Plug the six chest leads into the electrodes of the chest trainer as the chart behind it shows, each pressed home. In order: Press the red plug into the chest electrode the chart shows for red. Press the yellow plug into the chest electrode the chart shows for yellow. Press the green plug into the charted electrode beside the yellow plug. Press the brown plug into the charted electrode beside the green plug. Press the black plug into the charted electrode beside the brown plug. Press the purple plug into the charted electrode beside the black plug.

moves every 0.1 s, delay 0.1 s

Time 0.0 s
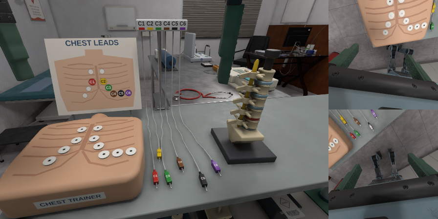C528 R527515289500600500597500476110e584498252 L428519308499600499597500476110e379489254 E514529

hold
B500502501
B501506505
B501512510
B502519514
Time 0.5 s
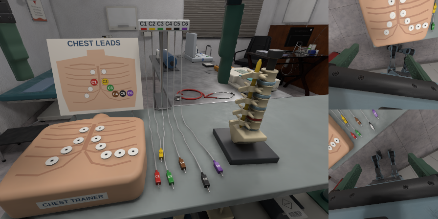C528 R527515289499600500597501476110e584498252 L428519308499600500597501476110e379489255 E514529

B502524518
B502528521
B502532524
B503534525
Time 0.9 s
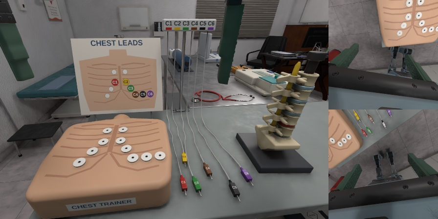C528 R527515289500600500597500476110e586497251 L428519308499600500597501476110e381489255 E514529

B503535526
B503535526
B503533526
B502530524
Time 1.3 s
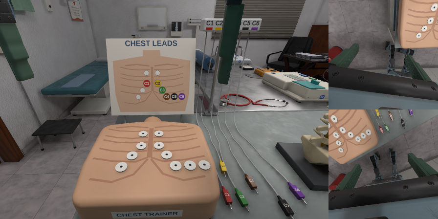C528 R527515289500600500597500476110e586497251 L428519308499600499597500476110e381489255 E514529

B502527521
B502522517
B502517513
B501511508
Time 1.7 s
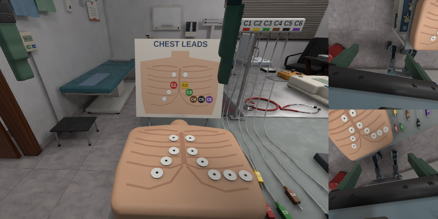C528 R527515289500600500597500476110e585497251 L428519308500600499597500476110e381489255 E514529

B500505503
hold
hold
hold
